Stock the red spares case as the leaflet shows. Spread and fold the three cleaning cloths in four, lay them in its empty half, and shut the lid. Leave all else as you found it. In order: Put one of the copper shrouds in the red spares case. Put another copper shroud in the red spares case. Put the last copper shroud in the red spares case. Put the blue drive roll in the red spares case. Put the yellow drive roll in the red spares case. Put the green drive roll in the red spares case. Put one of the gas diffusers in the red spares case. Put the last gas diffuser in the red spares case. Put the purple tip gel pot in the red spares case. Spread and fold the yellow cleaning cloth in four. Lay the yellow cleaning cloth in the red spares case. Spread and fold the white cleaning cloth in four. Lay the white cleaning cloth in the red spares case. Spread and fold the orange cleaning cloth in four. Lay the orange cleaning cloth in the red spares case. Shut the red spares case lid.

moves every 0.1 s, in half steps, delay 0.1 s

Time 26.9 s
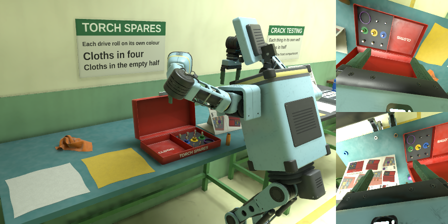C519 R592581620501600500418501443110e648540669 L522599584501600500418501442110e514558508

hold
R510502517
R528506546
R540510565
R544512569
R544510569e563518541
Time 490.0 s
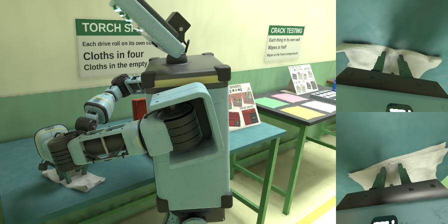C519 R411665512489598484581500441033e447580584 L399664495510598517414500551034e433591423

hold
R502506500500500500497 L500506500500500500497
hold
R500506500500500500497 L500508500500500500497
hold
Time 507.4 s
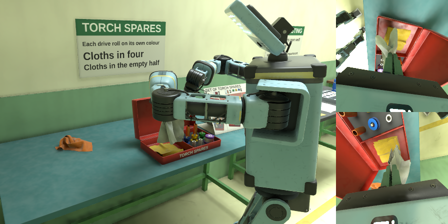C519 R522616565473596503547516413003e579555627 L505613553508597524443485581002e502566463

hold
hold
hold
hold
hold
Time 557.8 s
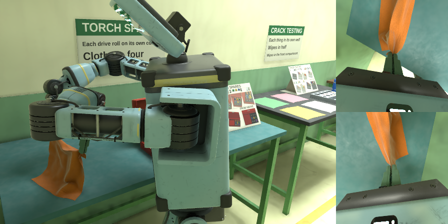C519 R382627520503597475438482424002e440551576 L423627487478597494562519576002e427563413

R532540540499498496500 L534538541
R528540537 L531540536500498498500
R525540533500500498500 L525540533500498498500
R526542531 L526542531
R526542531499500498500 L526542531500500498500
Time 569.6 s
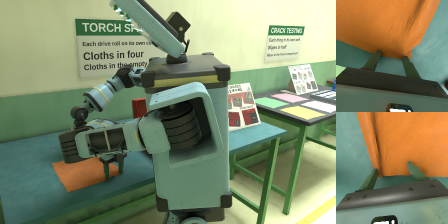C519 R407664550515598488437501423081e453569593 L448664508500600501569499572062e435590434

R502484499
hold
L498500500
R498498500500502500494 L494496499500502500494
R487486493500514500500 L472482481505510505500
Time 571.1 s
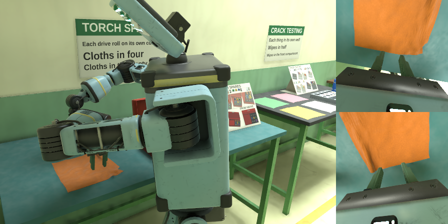C519 R400650547510598486419500442051e453563594 L434649498492599511581500559040e429580417

R500502500500500500495
hold
R502504500 L500504500
R502520500 L498520501
R500538500500502500500 L496536501502502500500
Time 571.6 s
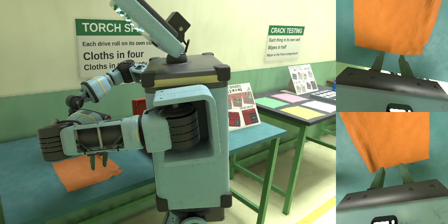C519 R400650547510598486419500441040e453563593 L434649498492599511581500559040e429580417

R500546498500504500500e489516487 L494544501
R500544498 L494544501502502500500
R502536499 L498536501
R502530499 L500530502
R500522498 L497522503
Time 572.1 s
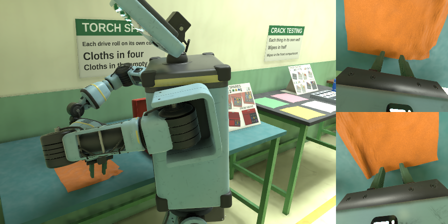C519 R400661547510598486418500443040e451568591 L433660498492599512582500557040e431586418

R502520499 L498522501
R500514498 L500514500
hold
R500500500
hold
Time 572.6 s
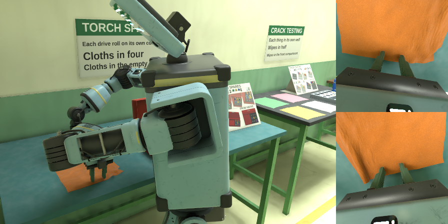C519 R401665546510598486418500443040e450570590 L433664499492599513582500557040e431588418

hold
R500504500 L500504500
R500506500 L498506501
R502508499 L500506502
R500506498 L500506500
R502508499500500498497 L500506500
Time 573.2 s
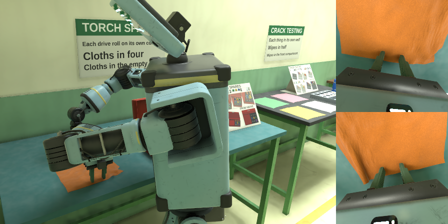C519 R401666546510598486418500443040e450570590 L433665499492599513582500557040e432589419

R502508499500500498509 L500508500
R500506498500500500500
R500506500
hold
hold
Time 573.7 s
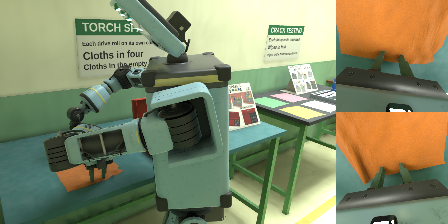C519 R401666546510599486418501443039e450570589 L433665499492599513582499557040e432589419

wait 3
R502506500500500498500 L500506500500500500500
hold
hold
R501504502
hold
L500504500
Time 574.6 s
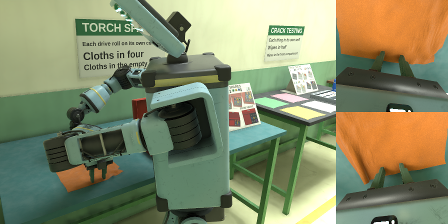C519 R401666546511599487418501443039e449571589 L433665499492599513582499557040e432589419

R500506500
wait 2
R502506500500500498497 L500506500500500500497
hold
R502506500502500499497 L500506500500500498497
R501506502502500499497 L500506500500500498497
R501508502500500498497
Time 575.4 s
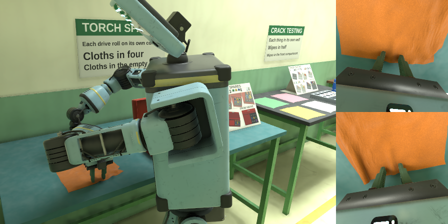C519 R401666546511599487418502443035e449570589 L433665499492599513582499557037e432589419

R501508502500500498497 L500506500500500500497
R503506503500500498497
L502506500500500500497
R501508502500500498497
L500508500500500500497
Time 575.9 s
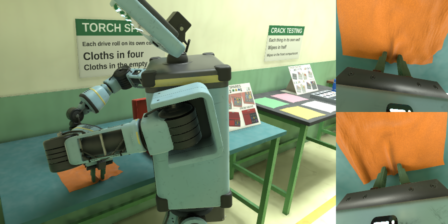C519 R401666546512599487418502443029e449571589 L433665499492599513582499558029e432589419

R503506503500502498497 L500506500
L500506500500500498497
R501508502500500498497
L500506500500500500497
R501506502500500498497
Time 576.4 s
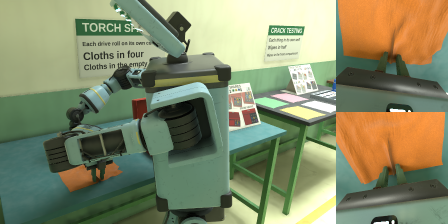C519 R401666546512598487418502443021e449571589 L433665499492599514582498558023e432589418

L500508500500500500497
R501506502500500498497
L500506498500500500497
R503508503500500500497
L500508500500500500497
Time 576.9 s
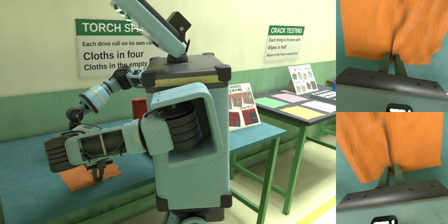C519 R401666546512598487418503443015e449571589 L433665499492599514582499558015e432589418

R503506503502500499497
L500506498499500498497
R501506502500500498497
L500508500500500500497
R501506502500500498497
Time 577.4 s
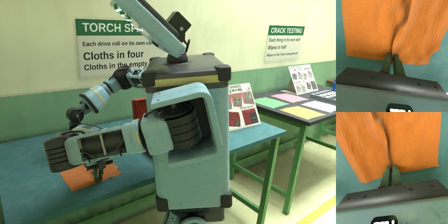C519 R401666546512599488418503443005e449571589 L433665499493599513582498558010e432589419

L500506500500500500497
R501504502500500500500
R500494500498502501500 L502494500498502500500
R500482500497504503500 L502480500498502501500
R498470500497502503504 L501470502
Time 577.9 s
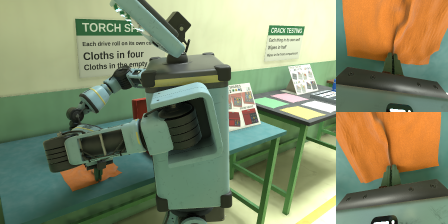C519 R401666546512598487418503443002e449570589 L433665499492599513582499557002e432589419

R499468498500498502500 L501468502500498502504
R499470498500496500500 L503470503500496500500
R499470498500494498500 L503470503500496500500
R498462500500492498500 L507460506500494498500
R497450497500490498500 L512450511500490498500
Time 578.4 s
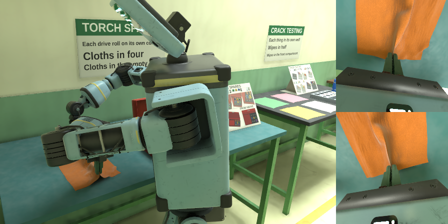C519 R400657546511599486419501442002e451566591 L433656500491599512581500558002e430584419

R497446497502488499500 L514446511500488498500
R497446497502488499500 L514446511501488496500
R497448497502490499500 L512446511501490496500
R497448497502490499500e500470498 L511446513500490498500
R497446497502488499500 L511446513500488498500
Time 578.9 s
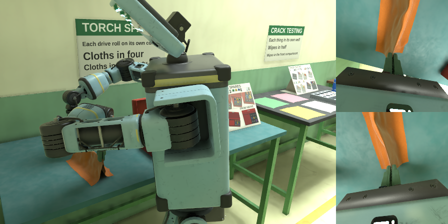C519 R399643545513599489425502434002e451560592 L436642503492599512575498566002e429578421

R499446498502488499500 L511446513500488498500
R499446498502488499500 L513446513500488498500
R497450497500490500500 L511450513500490498500
R497468497500494500500 L506470508500494498500
hold
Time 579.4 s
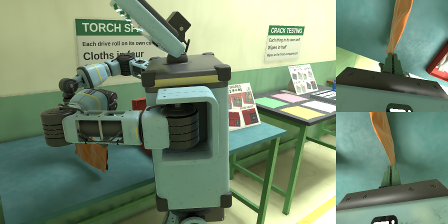C519 R398628544514599492432503426002e452553591 L440627506492599512568497574002e429571425

L500500500
hold
hold
hold
hold
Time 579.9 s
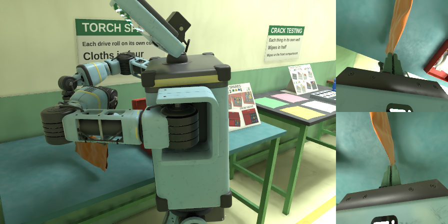C519 R398627544514599492433504426002e452553591 L440626507492599512567497574002e429571425

hold
hold
hold
hold
hold
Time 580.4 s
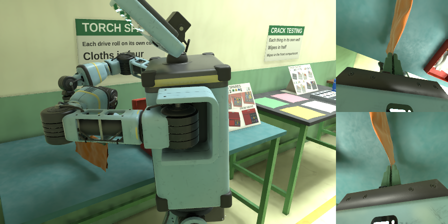C519 R398627544514599492433504426002e452553591 L440626507492599512567497574002e429571425

hold
hold
hold
hold
hold
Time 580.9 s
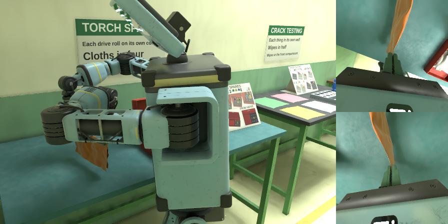C519 R398627544514599492433504426002e452553591 L440626507492599512567497574002e429571425

hold
hold
hold
hold
hold
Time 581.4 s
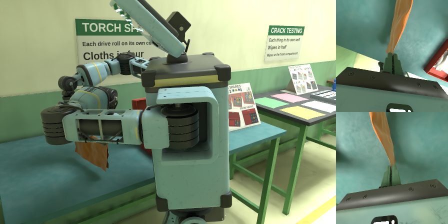C519 R398627544514599492433504426002e452553591 L440626507492599512567497574002e429571425

hold
hold
hold
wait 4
R509512504502494499500 L516512512502494499500
R519524508502490499500 L531524524503490497500
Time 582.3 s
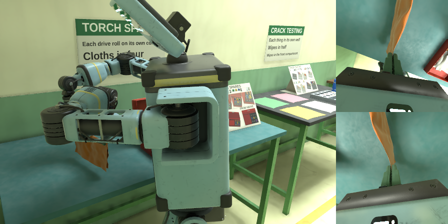C519 R398627544514599492433504426002e452553591 L440626507492599512567497574002e429571425

R522530511503490497500 L537528527503488495500
R520530509505490497500 L533528526503490495500
R510528502504492499500 L518528512503494497500
R499526494504496499500 L504526499504498499500
R494526492506500499500 L494524492504500499500
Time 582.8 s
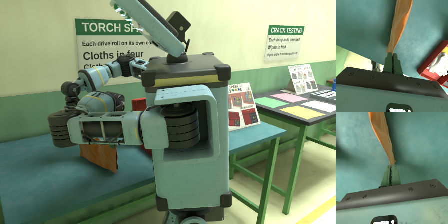C519 R403634546517599497440507420002e452556592 L448633512495599514560492579002e431576430

R494524490506500499500e482502481 L492524490504500499500
R489516485504500499500 L487518485504498499500
R484510480504500499500 L485512478504500499500
R481508475504500499500 L481508475506500499500
R482510473504500499500 L481510475507500497500
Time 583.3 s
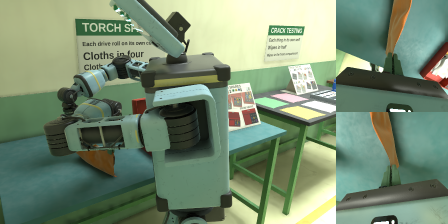C519 R401639543518598501440511421002e447557586 L445638510495598517560489580002e430580424

R478512470506500499500 L478512470505500497500
R475514467507500497500 L475516465505500497500
R474516463507498497500 L472518463507500497500e498504448
R472518461507498497500 L470520462507500497500
R472526463509500498500 L470524462507500496500
